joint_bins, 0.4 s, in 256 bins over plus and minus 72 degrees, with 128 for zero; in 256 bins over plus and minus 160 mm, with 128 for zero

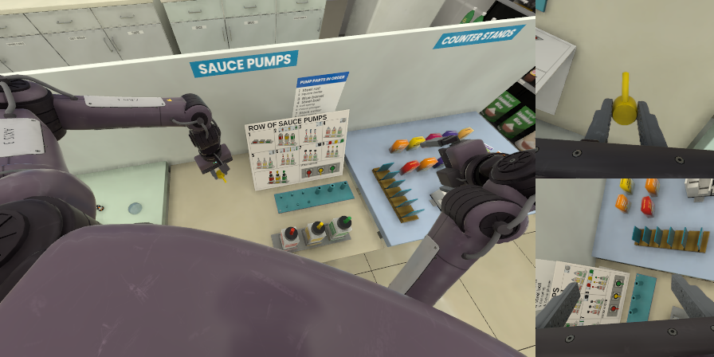R joints 6 -2 9 135 18 -101 23, 494 -290 1191, 64 0 -77, -58 -65 -49, 110. L joints 84 62 -110 103 -66 -9 0, 424 309 962, 0 0 -100, -76 65 0, 28. Torso joints 889. Base. Camera 119 21 1583, 47 16 -87, 31 -95 0

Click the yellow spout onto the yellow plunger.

128 128 128 128 128 128 128 255 128 126 128 128 127 128 129 30 128 128 128 128
